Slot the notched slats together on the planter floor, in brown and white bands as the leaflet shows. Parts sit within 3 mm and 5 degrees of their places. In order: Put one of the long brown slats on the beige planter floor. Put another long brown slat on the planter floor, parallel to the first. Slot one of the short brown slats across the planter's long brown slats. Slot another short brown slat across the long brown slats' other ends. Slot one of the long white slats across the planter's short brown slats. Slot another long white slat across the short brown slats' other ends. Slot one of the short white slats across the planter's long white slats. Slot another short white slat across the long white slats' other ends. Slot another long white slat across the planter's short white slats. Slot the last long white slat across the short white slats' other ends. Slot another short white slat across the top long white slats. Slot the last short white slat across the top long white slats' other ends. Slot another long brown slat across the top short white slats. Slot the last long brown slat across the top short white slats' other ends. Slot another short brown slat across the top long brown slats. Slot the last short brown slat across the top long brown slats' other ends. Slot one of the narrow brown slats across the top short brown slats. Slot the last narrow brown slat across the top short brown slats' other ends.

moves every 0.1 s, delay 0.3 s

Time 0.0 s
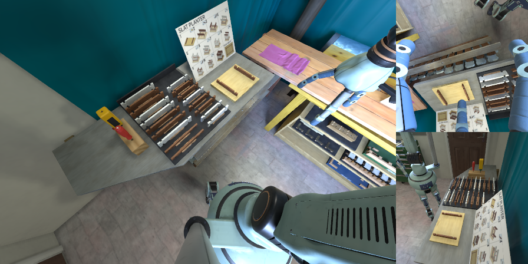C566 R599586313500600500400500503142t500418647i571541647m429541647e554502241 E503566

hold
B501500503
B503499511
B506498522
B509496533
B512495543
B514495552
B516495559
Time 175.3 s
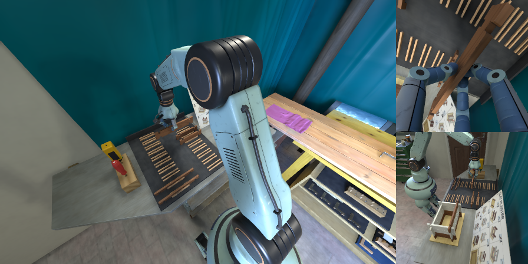C547 R472623371500600500439500580002t500486644i505504644m496504644e515524304 E464547

R555486505
R554487506
R554488507500500498500
R554489508
R554490509
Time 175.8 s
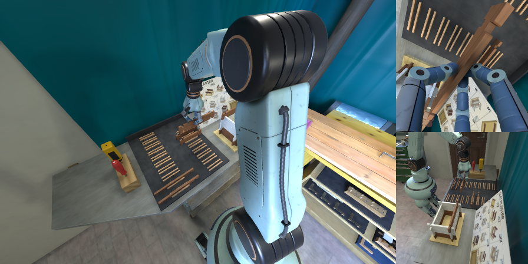C547 R501615374500600500439500580002t500486644i505504644m496504644e528518298 E464547

R555491510
R554492510500501499500
R554493511
R555494512
R555496514
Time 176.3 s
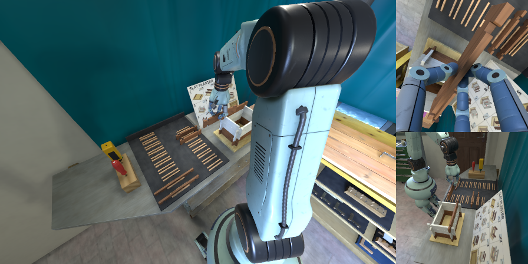C547 R531609379501600500440501580002t500486644i505504644m496504644e536516298 E464547

R553498515
R553502515
R549507514
R538510512
R521512508
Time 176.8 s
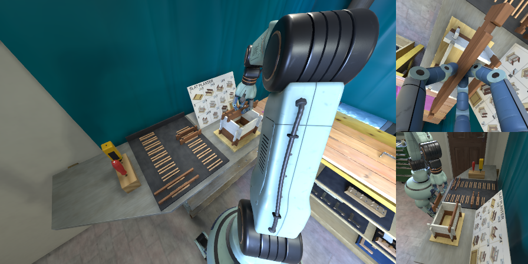C547 R561608387501600499440501580002t500486644i505504644m496504644e545519305 E464547

R509510504
hold
R500501500500500499500
hold
hold
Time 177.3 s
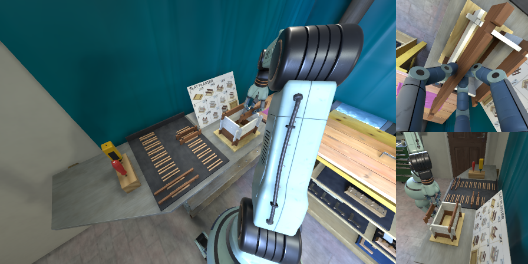C547 R573613391501600499440501580002t500486644i505504644m496504644e549523311 E464547

R500504500
R500510500
R500517500501500500500
R500522500
R500518500
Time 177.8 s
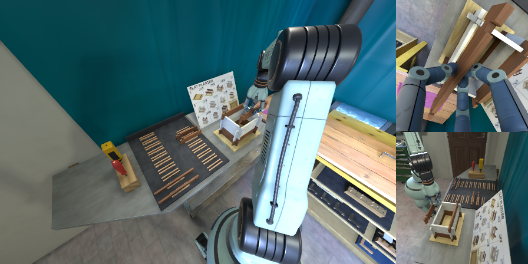C547 R573615391502600499440502580002t500486644i505504644m496504644e549523312 E464547

R500512500
R499505500
hold
R500500500
hold
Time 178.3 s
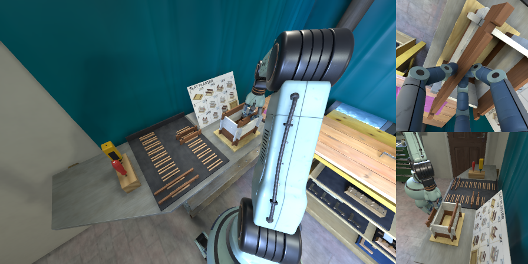C547 R572623391502600500440501580002t500486644i505504644m496504644e550525314 E464547

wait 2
R500502500
R500504500
R500505500
R500505500
R500505500
R500505500
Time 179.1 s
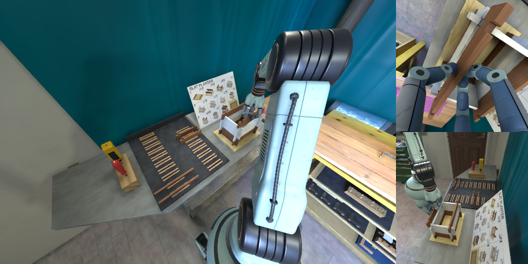C547 R572624391502600500440501580002t500486644i505504644m496504644e550525314 E464547

R500505500
R500504500
R500504500
R500505500
R500505500
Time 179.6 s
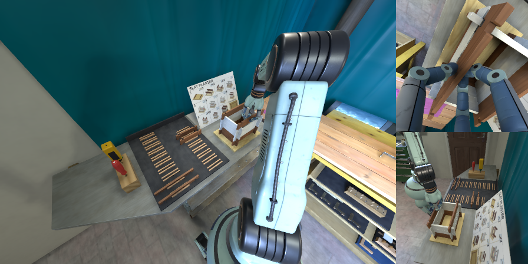C547 R572627391502600500440501580002t500486644i505504644m496504644e550526315 E464547

R500505500
R500504500
R500503500
hold
hold
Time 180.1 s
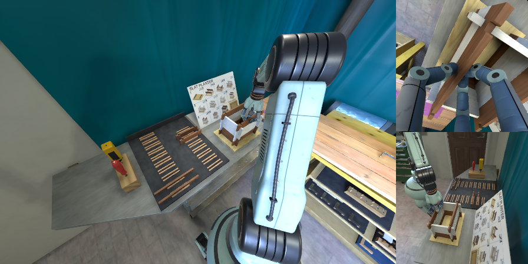C547 R572630391502600500440501580002t500486644i505504644m496504644e550526316 E464547

R500500500
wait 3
Rt500516491i481488485m520488484
R500501500t500503499i496498498m504498498
Rt500498500i502501500m498501500
Rt500497500i504502500m496502500
hold
R500501500
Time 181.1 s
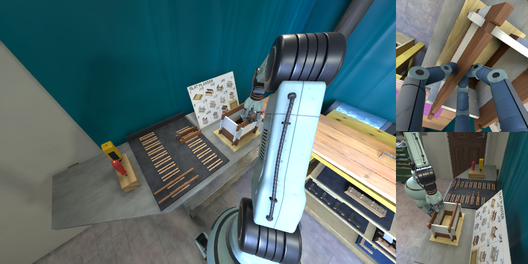C547 R572629391502600500440501580006t500484645i507505644m494506644e550526316 E464547

Rm499500500
hold
Rt500503500
Ri499500500m501500500
hold
Rt500502499
Rm500499500
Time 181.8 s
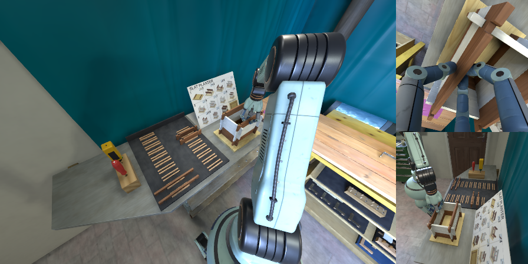C547 R572630391502600500440501580010t500483645i510507644m492507644e550527316 E464547

R500496500t500495500i510504501m489504501
R500489500t500492501i513506502m485506502
R499478500t500492502
R499469500t500496501i505502501m495502501
R491470500t500499501i501500501
